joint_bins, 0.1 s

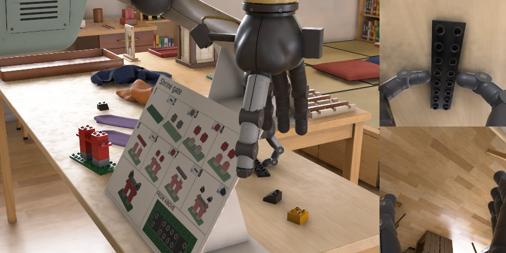R joints 39 137 -54 140 -59 18 75, 201 -504 1114, 1 -1 -100, 82 58 1, 126, tips 0 -75 145, 23 74 147, 0 74 147, -23 74 147. L joints 70 -6 -116 28 -60 10 -69, 619 63 779, 0 -1 -100, 94 -33 0, 30, tips 0 26 128, 23 -101 131, 0 -22 128, -23 -101 131. Torso joints 836. Base. Camera -175 -981 1336, 47 82 -32, 87 -50 -1

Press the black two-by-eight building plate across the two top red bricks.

128 128 128 128 128 128 128 255 128 128 128 128 128 128 128 128 128 128 128 128 128 128 128 128 128 128 128 56 128 126 129 128 127 127 128 129 129 128 126 127 128 128 128 128
